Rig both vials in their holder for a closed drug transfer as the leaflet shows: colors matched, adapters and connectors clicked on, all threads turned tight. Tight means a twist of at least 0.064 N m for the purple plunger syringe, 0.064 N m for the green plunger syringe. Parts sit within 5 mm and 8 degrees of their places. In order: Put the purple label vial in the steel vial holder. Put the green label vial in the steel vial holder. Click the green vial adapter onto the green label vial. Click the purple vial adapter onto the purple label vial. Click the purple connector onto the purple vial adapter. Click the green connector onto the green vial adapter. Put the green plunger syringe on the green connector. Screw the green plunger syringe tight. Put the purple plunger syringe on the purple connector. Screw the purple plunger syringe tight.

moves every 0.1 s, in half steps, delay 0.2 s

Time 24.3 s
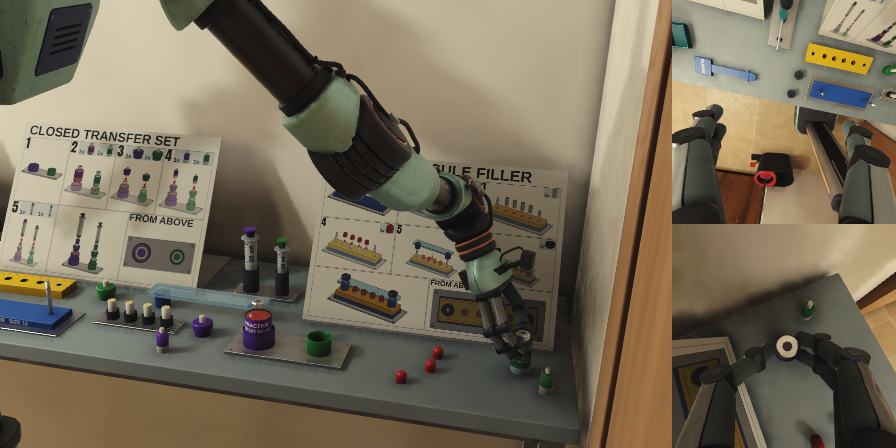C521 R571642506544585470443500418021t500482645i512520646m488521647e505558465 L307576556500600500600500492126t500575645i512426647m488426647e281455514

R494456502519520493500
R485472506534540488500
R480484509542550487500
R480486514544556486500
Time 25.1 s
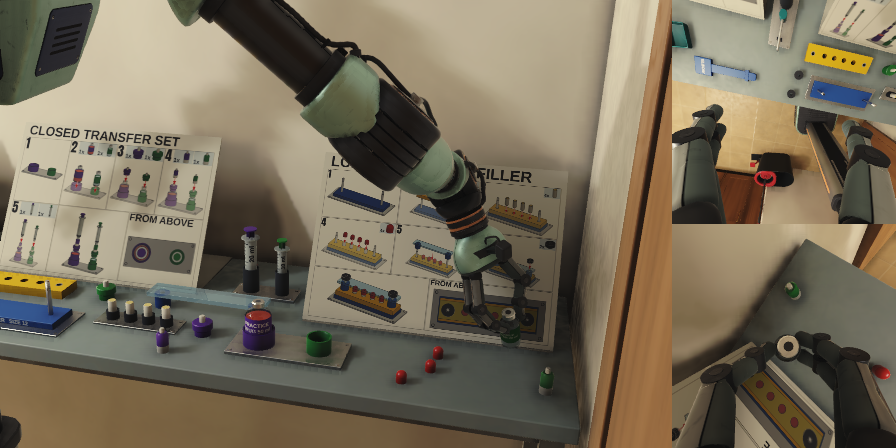C521 R566634510544588483415534461020t500483645i512520646m488521647e511551453 L307576556500600500600500492126t500575645i512426647m488426647e282455514

R479488512543560495500t500512495i500490497m500488496
R480488514543560495500
R480488514542560497500
R482486515540562498500t500513495i500489497m500487496
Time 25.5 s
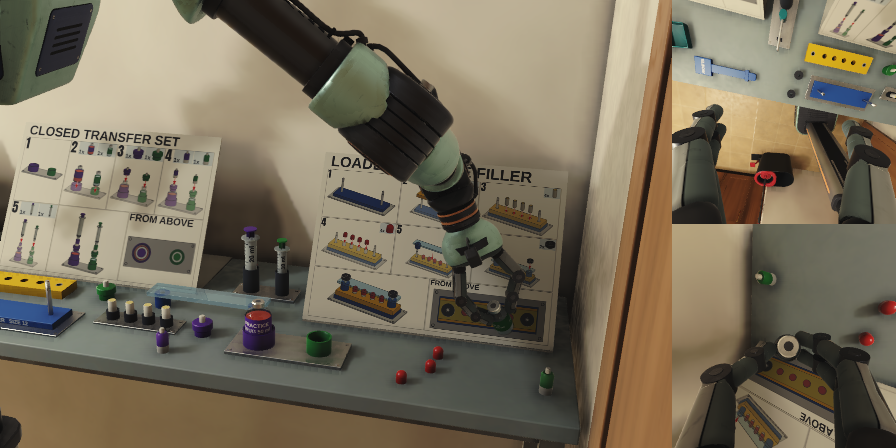C521 R563632514543590492410543510020t500483645i512520646m488521647e514547449 L308576556500600500600500492126t500575645i512426647m488426647e282455514

R482486515539562501500
R480488514539562503500
R480488514539562503500t500511496i500491497m500489496
R480488516539564503500
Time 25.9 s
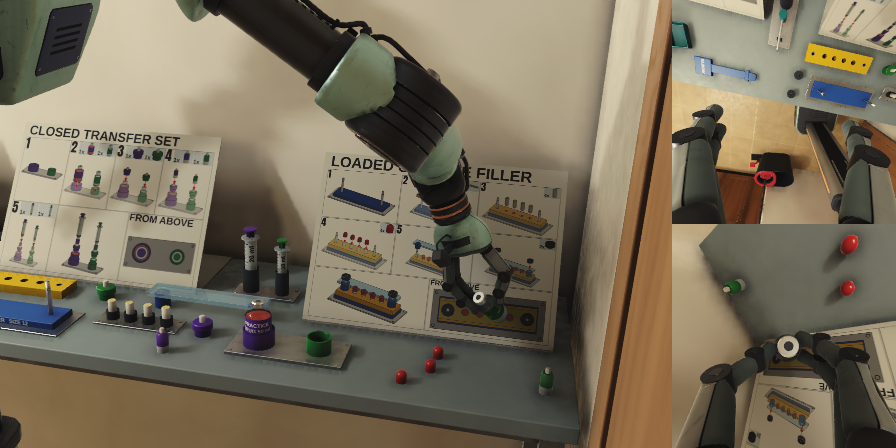C521 R559630517541591499426534558020t500483645i512520647m488521647e516545447 L308576556500600500600500492126t500575645i512426647m488426647e282455514

R482488515538562505500
R482488515538562505500t500512495m500488496
R482488515536562506500t500511496m500489497
R482488515537564508500
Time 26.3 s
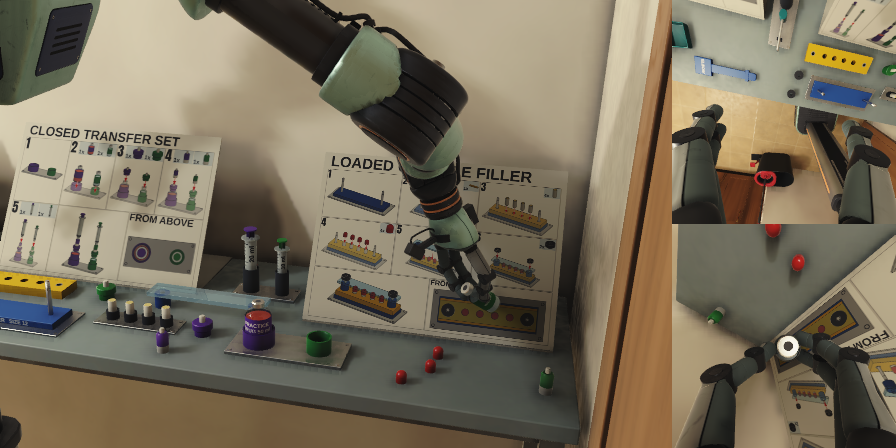C521 R555628521540591506459512590020t500482645i512520647m488521647e517542446 L307576556500600500600500492126t500575645i512426647m488426647e282455514

R484488514535562508500
R482488515535562508500m500489496
R483488517535564508500
R483490517536562510500
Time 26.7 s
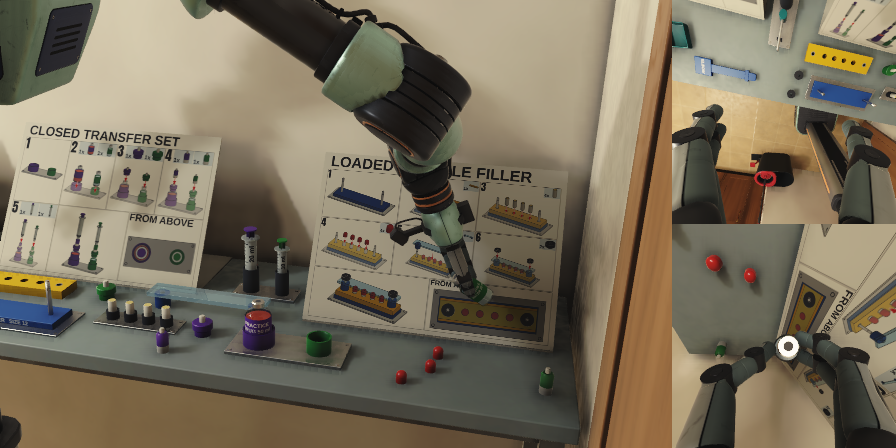C521 R552626525540591511503486599020t500482645i512520647m488521647e518541445 L308576556500600500600500492126t500575645i512426647m488426647e282455514

R485490516536562510500t500513495i500490496m500488496
R484490514534564511500t500511496i500492497m500490496
R485490516535562513500i500491497m500489496
R487490516532558512500t500513495i500490497m500488496
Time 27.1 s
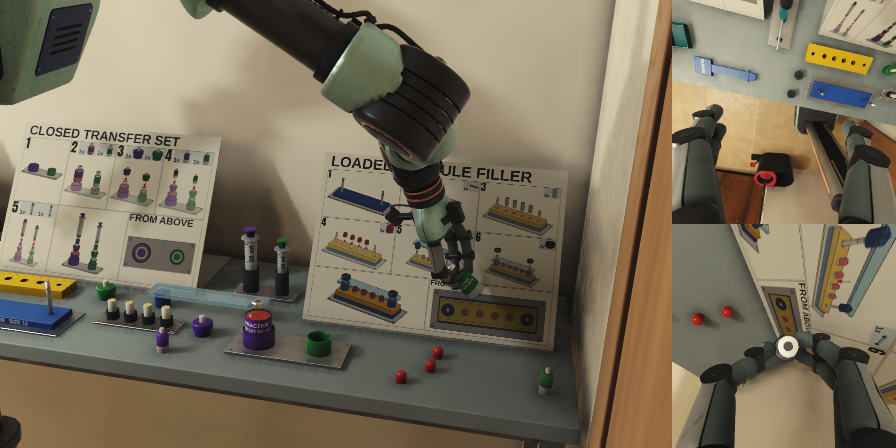C521 R549624529540590516546465581020t500482645i512519646m488521647e517541445 L307576556500600500600500492126t500575645i512426647m488426647e282455514

R490492512527548509500t500515494i500488496m500486495
R492494507517534506500t500513495i500490497m500488496
R494496502510518503500t500511497i500492498m500489497
hold
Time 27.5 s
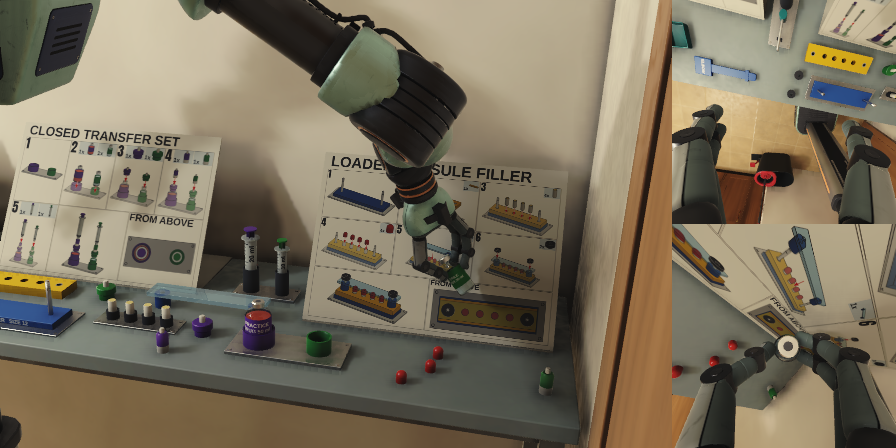C521 R546623532540590520575456550020t500482645i512519646m488521646e517543446 L307576556500600500600500492126t500575645i512426647m488426647e282455514

Rt500511496
R499498498
hold
B498506498
